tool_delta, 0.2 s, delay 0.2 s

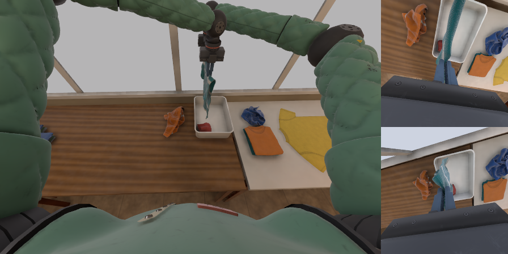R 97 363 798, -1 100 0, 100 1 2, 5. L 98 363 630, 0 100 0, 100 0 2, 5. Base. Head 0 52. Camera 794, 0 80 61, 100 0 0

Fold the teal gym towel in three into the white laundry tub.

R500500500500500500499 L500500500500500500495 B500500500 E500499
